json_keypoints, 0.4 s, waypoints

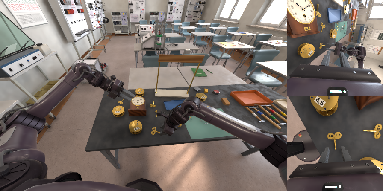R 453 -25 39, 3 31 -95, 100 -9 0, 38. L 509 185 237, 7 -84 -53, 5 -53 85, 30. Base. Camera 137 21 628, 71 17 -68, 23 -97 0
{"right": {"points": [449.6, -62.2, 153.3, 423.7, -22.1, 39.4, 481.9, -27.3, 39.3]}, "left": {"points": [499.7, 286.7, 300.8, 509.7, 172.3, 258.2, 507.5, 198.7, 215.9]}, "base": [0.0, 0.0, 0.000]}

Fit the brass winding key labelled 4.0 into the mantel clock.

{"right": {"points": [451.6, -55.2, 129.4, 425.2, -15.5, 15.5, 483.4, -20.2, 15.4]}, "left": {"points": [499.8, 286.7, 300.8, 509.8, 172.2, 258.2, 507.5, 198.6, 216.0]}}
